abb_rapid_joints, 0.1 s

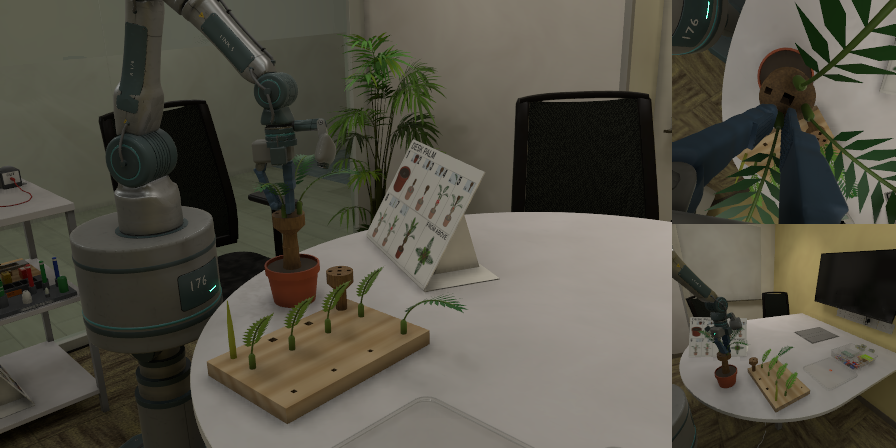R joints -5 6 131 -7 40 79, 411 16 226, 6 -7 -100, 93 36 3, 11. Torso joints 145. Base. Camera 1189 -1202 652, -45 84 -31, 89 46 -5
MoveAbsJ [-5.2,5.9,131.0,-6.8,40.2,79.1], vmax, fine, tool0;
g_MoveTo 10.6;
Set_torso [144.7];
Set_base [0.0,0.0,0.0];

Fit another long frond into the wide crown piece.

MoveAbsJ [-5.3,6.0,130.9,-6.8,40.3,79.1], vmax, fine, tool0;
g_MoveTo 20.7;
Set_base [0.3,0.0,0.0];
